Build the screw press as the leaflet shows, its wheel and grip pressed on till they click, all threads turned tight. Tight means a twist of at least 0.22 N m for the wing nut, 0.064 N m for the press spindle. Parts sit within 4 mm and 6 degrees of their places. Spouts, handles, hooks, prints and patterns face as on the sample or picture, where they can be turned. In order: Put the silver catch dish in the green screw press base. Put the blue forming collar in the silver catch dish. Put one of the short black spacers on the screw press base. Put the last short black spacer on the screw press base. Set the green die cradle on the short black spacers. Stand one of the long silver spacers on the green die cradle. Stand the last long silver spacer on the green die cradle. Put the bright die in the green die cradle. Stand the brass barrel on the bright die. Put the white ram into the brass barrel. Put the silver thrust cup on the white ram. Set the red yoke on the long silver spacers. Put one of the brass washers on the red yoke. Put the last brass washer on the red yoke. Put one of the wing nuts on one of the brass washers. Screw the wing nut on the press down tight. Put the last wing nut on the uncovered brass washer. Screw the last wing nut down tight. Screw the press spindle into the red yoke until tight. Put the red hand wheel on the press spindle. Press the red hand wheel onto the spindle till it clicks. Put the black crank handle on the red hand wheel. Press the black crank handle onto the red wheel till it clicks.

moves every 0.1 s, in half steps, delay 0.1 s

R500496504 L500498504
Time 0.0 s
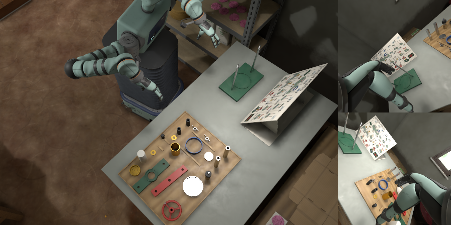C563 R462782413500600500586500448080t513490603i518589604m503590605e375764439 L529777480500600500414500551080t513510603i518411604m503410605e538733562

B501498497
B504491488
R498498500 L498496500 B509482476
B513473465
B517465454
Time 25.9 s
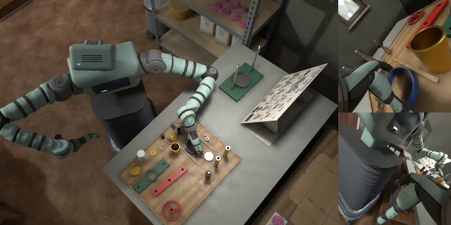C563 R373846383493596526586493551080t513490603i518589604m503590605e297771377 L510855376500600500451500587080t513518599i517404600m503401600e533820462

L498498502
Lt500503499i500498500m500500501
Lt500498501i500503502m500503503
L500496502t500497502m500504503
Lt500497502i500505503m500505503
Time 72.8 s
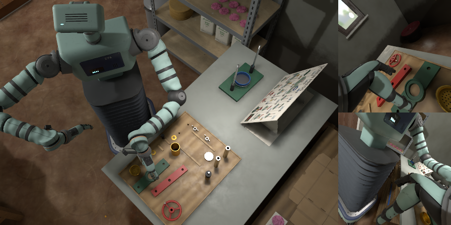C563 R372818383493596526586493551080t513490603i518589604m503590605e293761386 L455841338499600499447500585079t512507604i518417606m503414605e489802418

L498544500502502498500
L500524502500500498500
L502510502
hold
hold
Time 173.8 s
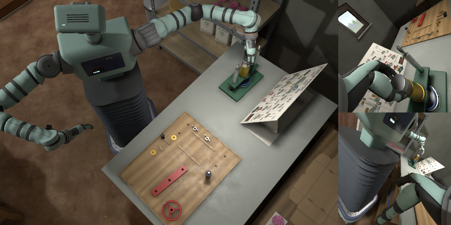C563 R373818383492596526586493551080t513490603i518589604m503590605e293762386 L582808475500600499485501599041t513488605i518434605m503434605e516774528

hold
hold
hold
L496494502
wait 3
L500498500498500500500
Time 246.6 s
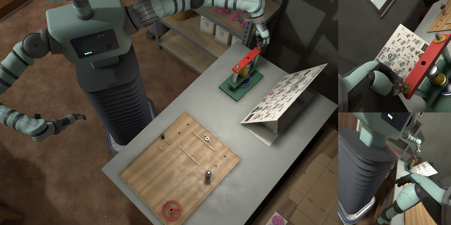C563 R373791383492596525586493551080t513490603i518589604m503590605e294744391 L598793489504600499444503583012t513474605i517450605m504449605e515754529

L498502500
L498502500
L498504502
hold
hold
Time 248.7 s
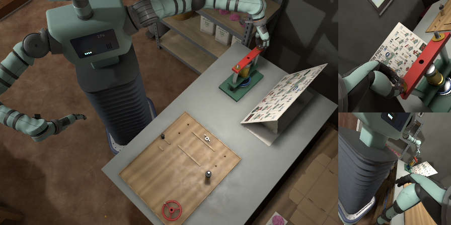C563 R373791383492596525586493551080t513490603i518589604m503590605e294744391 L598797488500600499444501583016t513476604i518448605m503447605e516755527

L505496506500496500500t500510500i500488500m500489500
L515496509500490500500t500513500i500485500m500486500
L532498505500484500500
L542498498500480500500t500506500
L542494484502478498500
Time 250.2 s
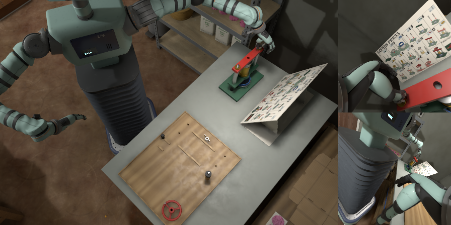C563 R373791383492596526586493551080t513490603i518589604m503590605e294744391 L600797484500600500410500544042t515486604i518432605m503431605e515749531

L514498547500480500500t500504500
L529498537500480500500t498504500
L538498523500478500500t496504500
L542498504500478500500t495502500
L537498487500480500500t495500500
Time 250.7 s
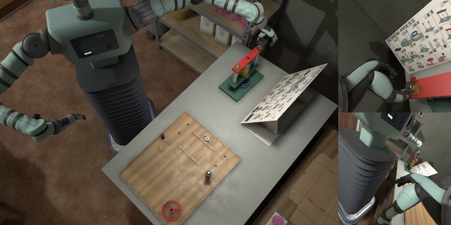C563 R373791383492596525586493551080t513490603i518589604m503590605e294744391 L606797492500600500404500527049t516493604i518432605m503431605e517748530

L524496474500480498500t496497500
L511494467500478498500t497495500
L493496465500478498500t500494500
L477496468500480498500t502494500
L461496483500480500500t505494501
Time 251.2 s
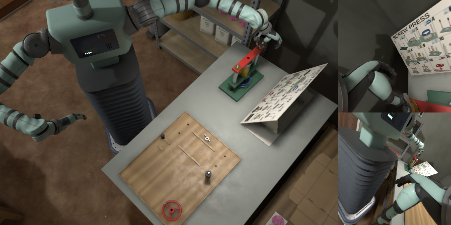C563 R373791383492596525586493551080t513490603i518589604m503590605e294744391 L609797485501600500400501505045t506490604i518432605m503431605e522746523

L454496496500478500500t507497501
L456496516500478500500t507501501
L465496533500478500500t505504501
L480498544500478502500t502505500
L496498550500478502500t500505500
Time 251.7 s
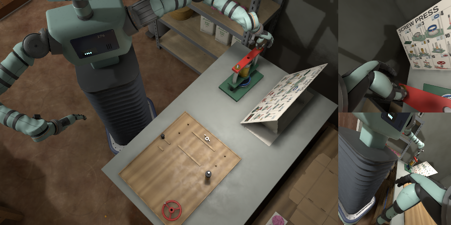C563 R373791382492596526586493551080t513490603i518589604m503590605e294744391 L600797489500600500401500484042t517486605i518432605m503431605e517744530

L514498543500480500500t497505500
L527498534500480500500
L534498519500478500500t495501500
L538498501500478500500t495498499
L532496483502480498500t496496499
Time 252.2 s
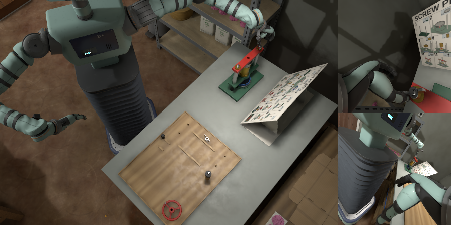C563 R373791383492596525586493551080t513490603i518589604m503590605e294744391 L608798496499600499407499464051t513496605i518432605m503431605e521744524

L521496472502480498500t498494499
L503496466500478498500t501494500
L487496463500478500500t503494500
L470496471500478500500t506496501
L457496482500478500500t507499501
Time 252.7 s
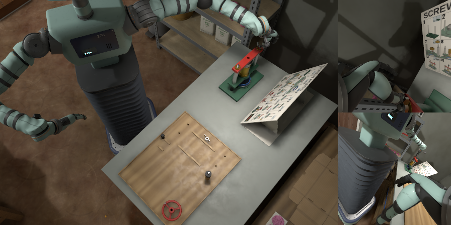C563 R373791383492596525586493551080t513490603i518589604m503590605e294744391 L608798489500600500415500448042t508487603i518432605m503431605e525744517

L452496500500480500500t506502501
L454496518500480500500t503504501
L465496535500478500500t501505501
L478498544500478500500t499505500
L496498546500478500500t496504500
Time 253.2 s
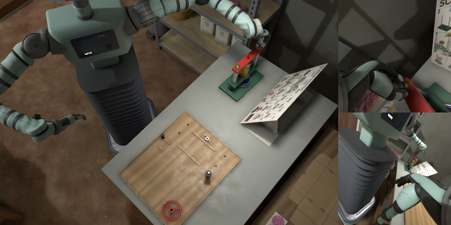C563 R373791383492596526586493551080t513490603i518589604m503590605e294744391 L599798493501600500427500432044t518488605i518432605m503431605e523742522

L512498541500478502500t495502500
L526498528500480502500t494500500
L535498515500480500500t495497500
L534498497500480498500t497495499
L528496480500478498500t500493500
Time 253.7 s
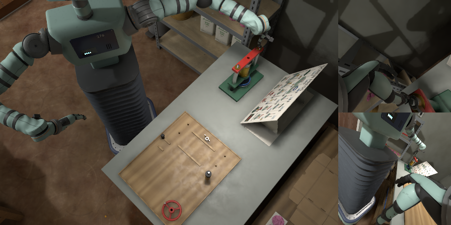C563 R373791383492596526586493551080t513490603i518589604m503590605e294744391 L604798500500600499443499418051t509495605i518432605m503431605e525743518

L513496467500478500500t503494500
L499496462500478500500t505495500
L481496462500478498500t507498500
L465496469502480498500t507501500
L455496486502480500500t504503500
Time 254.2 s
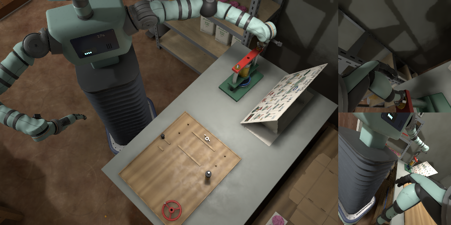C563 R373791383492596525586493551080t513490603i518589604m503590605e294744391 L605798492500600500461500408041t512485604i518432605m503431605e529746506

L449496504500478500500t502504500
L454496522498478500500t500505501
L465496535498478502500t498505501
L482496543500478502500t495504500
L498498542500480500500
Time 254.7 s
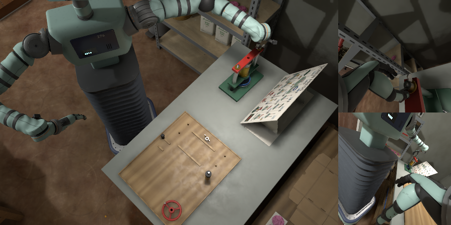C563 R373791383492596526586493551080t513490603i518589604m503590605e294744391 L594798496500600499482500402049t517493605i518432605m503431605e527743513

L515498535500480500500t494498500
L526498526500480500500t496495500
L527496512502482500500t498493500
L520496504502488500500t501492500
L510498501t504493500
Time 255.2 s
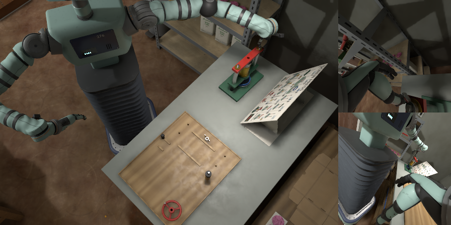C563 R373791383492596526586493551080t513490603i518589604m503590605e294744391 L600798502500600500498500400048t508493604i518432605m503431605e529745505

L502498500t505495501
Lt505498501
Lt505500501
L498494500t504497500i500503500m500503500
L498486500500498500500t502495500i500509500m500508500
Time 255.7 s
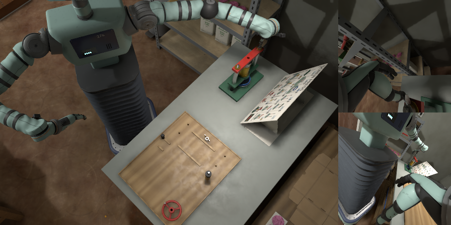C563 R373791383492596526586493551080t513490603i518589604m503590605e294744391 L600798502500600500499500400042t511486605i518432605m503432605e530746503

L498476498t501495500i500507500m500510500
L493472483t500496500m500505500
L489472465t500499500i500502500
L486480451t500496499i500503500m500501500
L487490447500498498500t501493498i500506499m500503499
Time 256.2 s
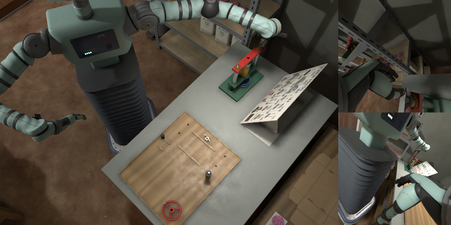C563 R373791383492596525586493551080t513490603i518589604m503590605e294744391 L599793496500600500500500400029t512481605i518439605m503439605e530743502

L489506461t501488498i500508499m500505499
L494518481t500501500i500501500m500501500
L496518496t500501500i500500501m500501500
L496514502498504500500t499507502i500496501m500499501
L496506504498518500500t500504501
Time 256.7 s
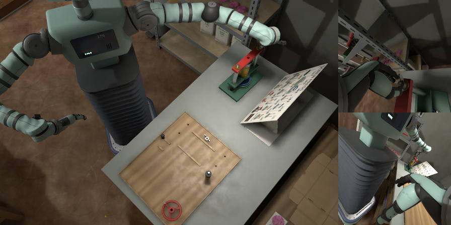C563 R373791383492596526586493551080t513490603i518589604m503590605e294744391 L598796489501600500500500400020t513476603i518443605m503443605e531746498

L498498504500538500500
L498496504500556500500
L498496504500568500500
L498496502500572500500i500501500
L498496502500572500500e472504564
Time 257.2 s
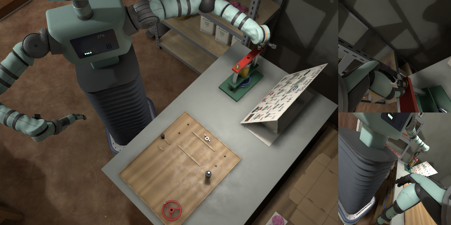C563 R373791383492596526586493551080t513490603i518589604m503590605e294744391 L598797489501600500449500414025t514480605i517441605m503442605e526743514

L500496502500574500500t499500500
L500496504500574500500i501501500
L500496502500574500500i501501500
L500496502500574500500t498499500
L500496502500574500500
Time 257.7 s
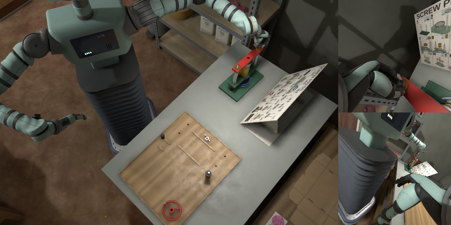C563 R373791383492596526586493551080t513490603i518589604m503590605e294745391 L598797489500600500408500461026t514481605i518441606m503442605e519746527

L500496500500572500500
L500496500500562500500t497498499i501502499
L498496500500548500500
L498498500500526500500t495497499
L498496500
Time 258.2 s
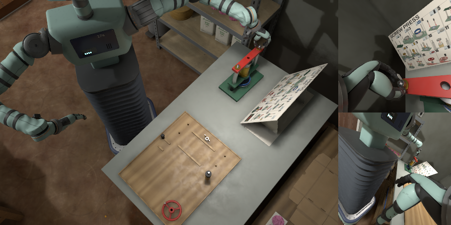C563 R373791383492596525586493551080t513490603i518589604m503590605e294745391 L599797490500600500401500515026t516481605i518441605m503442605e514748534

Lt494497500
L498496500500502500500t493496500
Lt493496499
Lt492496499
hold
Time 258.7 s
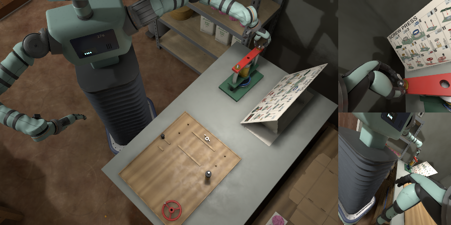C563 R373791383492596526586493551080t513490603i518589604m503590605e294744391 L599797490500600500401500516026t515480605i518441605m503442605e514748534

L498496500500504498500
L498496502500516498500t492496498
L498496502500528500500i501503500
L500496502500540500500t492495498
L500496500498548500500t491496498
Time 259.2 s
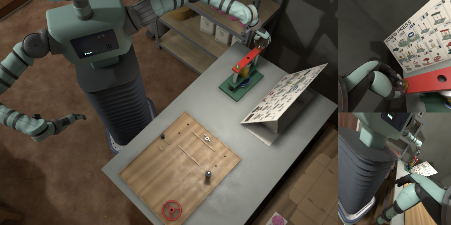C563 R373791383492596526586493551080t513490603i518589604m503590605e294745391 L599797490500600500405500530026t514480604i518441605m503442605e513749534

L500496502500550500500
L500496502500548500500
L498496500500540500500t491495499
L498496500500530500500t489495499
L498496500500516500500i501504500
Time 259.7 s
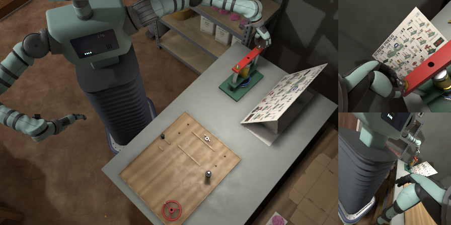C563 R373791383492596525586493551080t513490603i518589604m503590605e294745391 L599797489500600500425501567026t516480605i517441606m503442605e514753531

Lt487494498i502505499
Lt486494498
Lt486494497
L498496500500508500500t485494497
L498496500500522500500
L498496500500536500500t484493497i502506499
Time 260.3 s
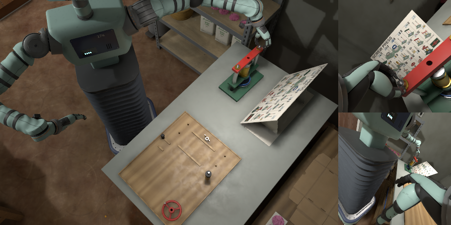C563 R373791383492596525586493551080t513490603i518589604m503590605e294745391 L599797489500600500427500568026t516480605i517441606m503442605e515753531

L498496500500540500500t484493497
L498496500500536500500t483493497i503506499
L498496500500522500500
Lt482493496i503507499
Lt481492496
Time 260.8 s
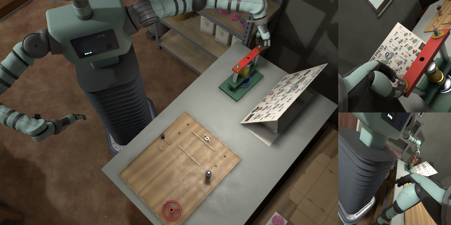C563 R373791383492596526586493551080t513490603i518589604m503590605e294745391 L599797489500600500447500585026t516480605i517441606m503442605e518754525

hold
L498496500500500500500t480492496i503507498
L498496502500486500500t480492495i503508498
L498496502500470500500t479491495i503508498
L496496502500452500500
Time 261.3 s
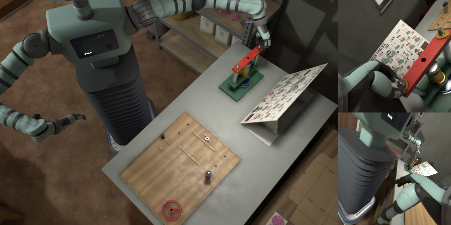C563 R373791383492596526586493551080t513490603i518589604m503590605e294745391 L599797489500600500439500579026t514480604i518442605m503442605e517754527

L496496504500446500500t481491495
L498496504498468498500t484491495
Lt485491495
L500494504500500500500t487492496i500505499
Lt488492496
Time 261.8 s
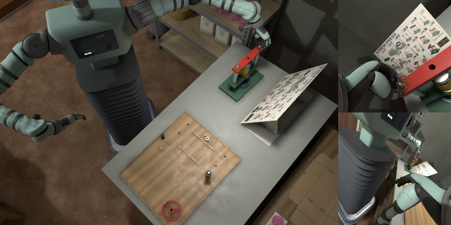C563 R373791382492596526586493551080t513490603i518589604m503590605e294745391 L598797489501600500418501557024t506479603i520443605m503442605e513751533

Lt490492496i499505499
L502492504t493496497i499502499m500497500
L502480504t494498498i499499500m500495500
L498468498500504500500t495499498i500498499
L488462475500512500500t496499499i500497500
L476466448500522500500t502501500i499496500
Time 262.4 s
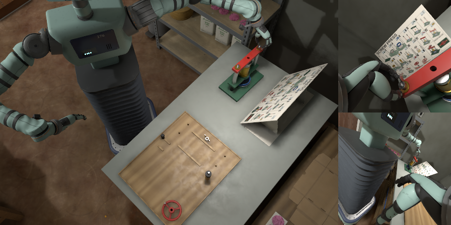C563 R373791383492596526586493551080t513490603i518589604m503590605e294744391 L598793488501600500419501559026t502479602i519442605m503438606e514749533

L465478421500530500500t509504502i499496501
L458492404500534502500t510505502
L455502400500534502500
L453506400500536500500
L450510403500536500500
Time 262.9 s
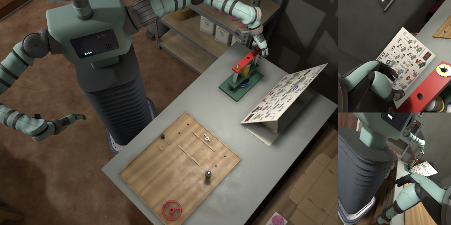C563 R373791383492596526586493551080t513490603i518589604m503590605e294745391 L590791467500600500437500577033t511483604i518438605m503437606e517748529

L446514407498534502500
L439520412498534502500
L435524416498536500500
L431528420498534500500
L428532424500534502500
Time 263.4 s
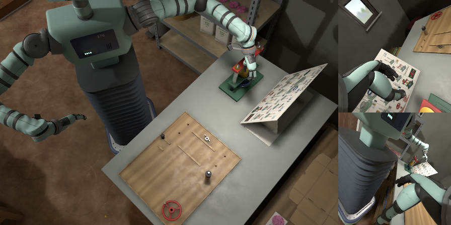C563 R373791383492596525586493551080t513490603i518589604m503590605e294744391 L573797440501600500469500595034t512484604i518438605m503437606e522753518

L428534425500534502500
L428532424498534500500
L429530422498534500500
L429528422498532502500
L429526422500532502500
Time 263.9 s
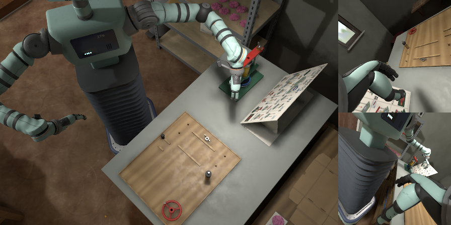C563 R373791383492596525586493551080t513490603i518589604m503590605e294744391 L554807418500600500500500600034t512484604i518438605m503437606e525761505

L428528424500534500500
L430534424498532500500
L434542426498532502500
L441556435500532502500
L449568443500532500500
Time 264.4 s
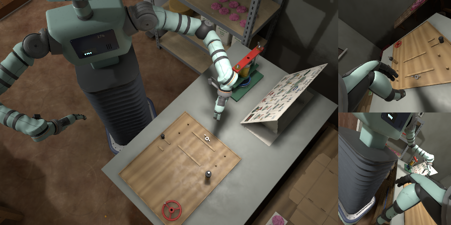C563 R373791383492596526586493551080t513490603i518589604m503590605e294744391 L536818397500600500531500595034t512484604i518438605m503437606e523772486

L458580456498530500500
L469584469498528500500
L481574482500524500500
L491560493500518500500
L496540500500512498500
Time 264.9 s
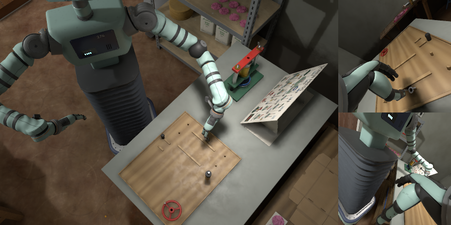C563 R373791383492596526586493551080t513490603i518589604m503590605e294744391 L527840387499600501555500584034t512484604i518438605m503437606e515782470

L498522502498508498500
hold
L500500502500500500500
hold
hold
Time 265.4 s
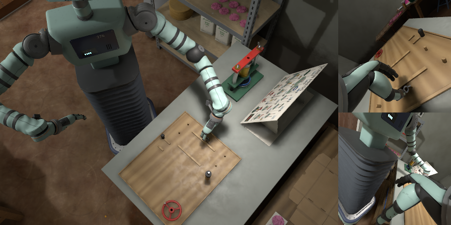C563 R373791383492596526586493551080t513490603i518589604m503590605e294744391 L527845387500600500559500581034t512484604i518438605m503437606e514783468

hold
hold
L500496502
L502496502
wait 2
L500498502t500499500i500501500m500501500
L500504500
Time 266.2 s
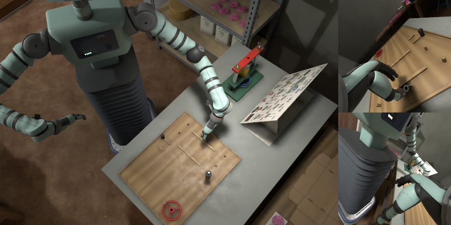C563 R373791383492596526586493551080t513490603i518589604m503590605e294744391 L527845387500600500559500581034t512484604i518438605m503437606e514783468

L500512498t501495499i500504499m500502499
L502520496t500498500i500502500m500503500
L503528494500502498500m500501500
L500530498t500495500i500503500m500502500
L498528500t500501500i499500500m500501500
